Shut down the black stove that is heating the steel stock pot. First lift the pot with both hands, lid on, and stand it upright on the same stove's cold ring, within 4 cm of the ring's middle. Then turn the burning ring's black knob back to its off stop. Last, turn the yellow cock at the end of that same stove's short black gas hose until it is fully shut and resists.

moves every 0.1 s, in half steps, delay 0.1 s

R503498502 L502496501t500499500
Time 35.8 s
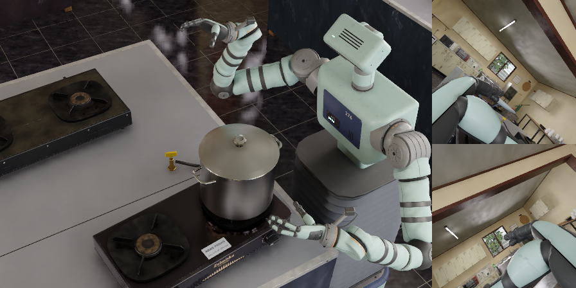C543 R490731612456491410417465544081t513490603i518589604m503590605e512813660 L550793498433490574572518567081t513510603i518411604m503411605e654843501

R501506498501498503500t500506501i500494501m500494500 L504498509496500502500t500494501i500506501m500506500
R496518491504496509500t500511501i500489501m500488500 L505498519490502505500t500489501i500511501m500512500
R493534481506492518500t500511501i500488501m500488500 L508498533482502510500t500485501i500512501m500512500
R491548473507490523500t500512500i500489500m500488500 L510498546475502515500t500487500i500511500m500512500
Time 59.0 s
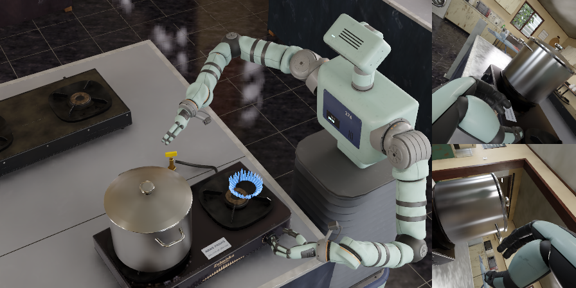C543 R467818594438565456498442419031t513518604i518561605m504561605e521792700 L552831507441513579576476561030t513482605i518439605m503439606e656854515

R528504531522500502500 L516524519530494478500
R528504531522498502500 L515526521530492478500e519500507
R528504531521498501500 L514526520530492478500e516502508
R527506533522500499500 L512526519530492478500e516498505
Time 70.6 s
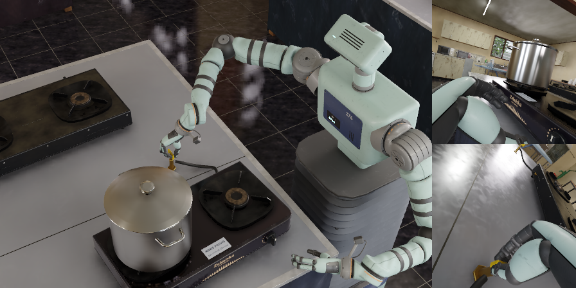C543 R466860617507600500400507497004t510529604i515543602m504549604e512788682 L569850503436538567577531556055t513494605i518427605m503427605e674855527

R489496507500524500500
R489496507500520500500
R490496508500516500500
R493496508500510500500
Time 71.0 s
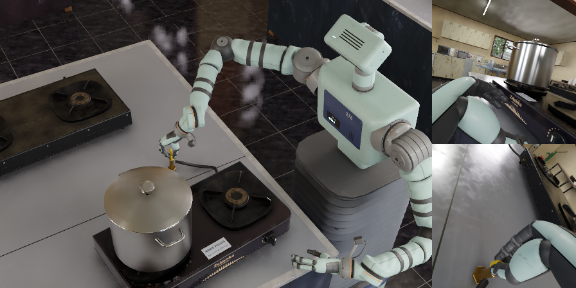C543 R465860616507600499401507513004t511529604i515543602m503548604e511788679 L569850504436538567577531556055t513494605i518427605m503427605e674856527

R493496508
hold
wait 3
L497496505
hold
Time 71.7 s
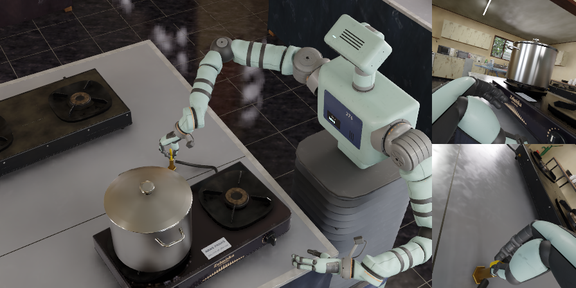C543 R465860616507600499401507515004t511529604i515543602m503548604e511788679 L569850503436538567577531556055t513494605i518427605m503427605e674856527

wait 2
R497496505t503519493i501494497m501497499
R500492504t500502500i500499500m500499500
R498480503500500500500t500499500i500501500m500501500
R498464503t500499500i500501500m499502500
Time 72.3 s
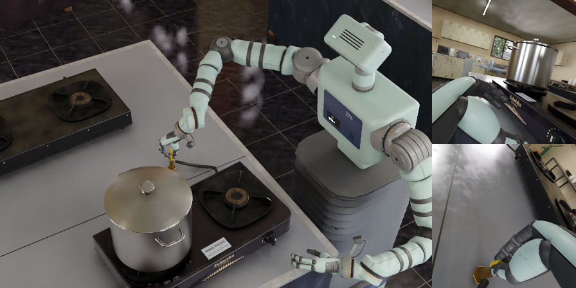C543 R464860617507600499401507516006t511527605i515544603m503549605e511788679 L569850504436538567577531556055t513494605i518427605m503427605e674856527

R501452503t501499499i500502500m500503500
R505448503t501497499i500505501m500504500 L502496501
R516442505t501491500i500513502m500509501
R527440509t501490500i501515502m500510500
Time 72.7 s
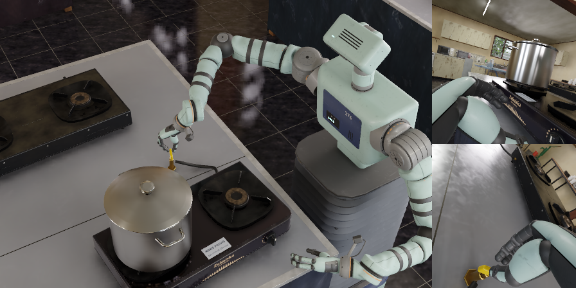C543 R465850617507600499401507516012t511525604i515547603m503552604e512782682 L568850504436538567577531556055t513494605i518427605m503427605e674856527

R544442513t501493500i502512502m501508501
R555442517t501499500i502503501m501502500
R559444519t501496500i502505501m501505501
R557448518t500491500i501510500m500509500
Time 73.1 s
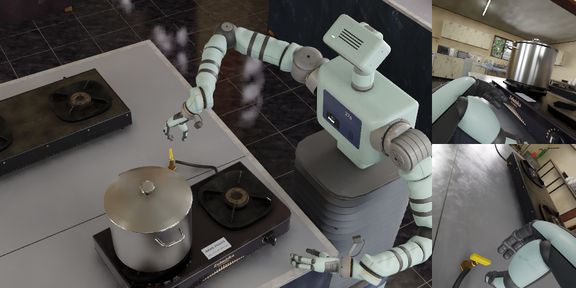C543 R474837620506600499401506515030t512518604i517560605m503560605e516775689 L568850504436538567577531556055t513494605i518427605m503427605e674856527

R544460513t500488500i501513500m500513500
R530472509i500510500 L502498501
R516484505
hold
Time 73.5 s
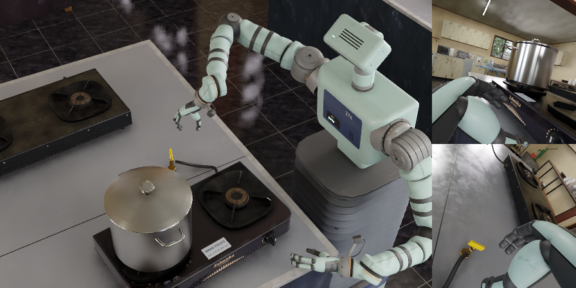C543 R482830623506600499401507515053t512507604i518572605m503572605e518771692 L568850504436538567577531556055t513494605i518427605m503427605e674856527

hold
hold
hold
hold
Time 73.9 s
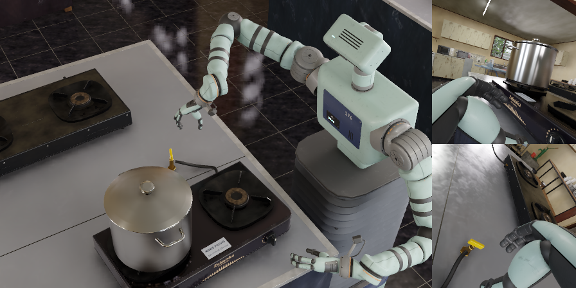C543 R483830623507600499401507515055t512506604i518573605m503573605e518771692 L568850504436538567577531556055t513494605i518427605m503427605e674856527

hold
hold
hold
hold
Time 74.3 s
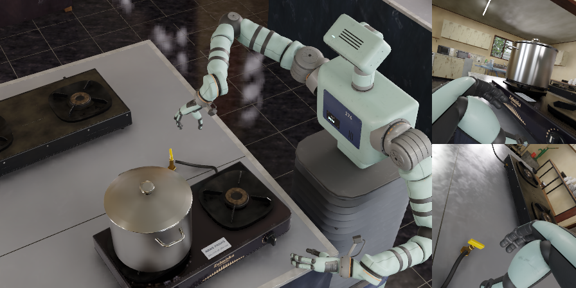C543 R483830623507600499401507515055t512506604i518573605m503573605e518771692 L568850504436538567577531556055t513494605i518427605m503427605e674856527

done
